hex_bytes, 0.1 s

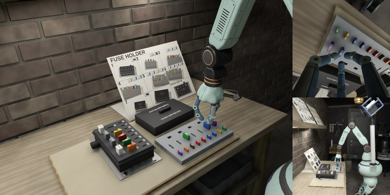R 200 479 760, -6 99 8, -82 -1 -57, 18, tips 0 -17 146, 15 8 146, -15 9 147. Base. Camera 555, -3 44 90, 100 6 0

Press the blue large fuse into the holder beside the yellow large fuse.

804803808800800800DED800800800800800800800800800800800800
